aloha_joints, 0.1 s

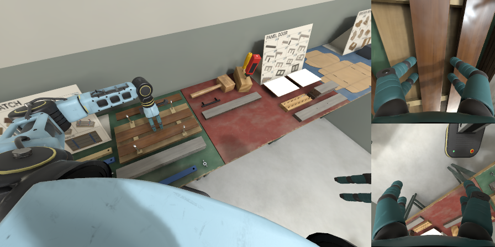R joints 81 121 -62 139 109 -99 -69, 245 -402 291, 0 0 -100, 0 100 0, 112, tips 19 -66 131, 19 66 131, -19 66 131, -19 -66 131. L joints 47 61 -64 103 78 -84 78, 416 270 53, -13 -11 -99, -75 -63 17, 63, tips 19 39 131, 19 -40 131, -19 -39 131, -19 39 131. Torso joints 733. Base. Head 16 58. Camera 118 19 618, 51 15 -85, 27 -96 0
[0.821, 1.061, -1.122, 1.793, 1.355, -1.460, 1.356, 0.56, 0.019, 0.039, 0.131, 0.019, -0.040, 0.131, -0.019, -0.039, 0.131, -0.019, 0.039, 0.131, 1.412, 2.109, -1.081, 2.430, 1.897, -1.733, -1.203, 1.00, 0.019, -0.066, 0.131, 0.019, 0.066, 0.131, -0.019, 0.066, 0.131, -0.019, -0.066, 0.131, 0.733, 0.000, 0.000, 0.000, 0.278, 1.013]

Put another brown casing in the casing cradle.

[0.808, 1.071, -1.120, 1.829, 1.368, -1.459, 1.380, 0.56, 0.019, 0.039, 0.131, 0.019, -0.040, 0.131, -0.019, -0.040, 0.131, -0.019, 0.039, 0.131, 1.412, 2.110, -1.081, 2.430, 1.897, -1.733, -1.204, 1.00, 0.019, -0.066, 0.131, 0.019, 0.066, 0.131, -0.019, 0.066, 0.131, -0.019, -0.066, 0.131, 0.733, 0.000, 0.000, 0.000, 0.279, 1.013]
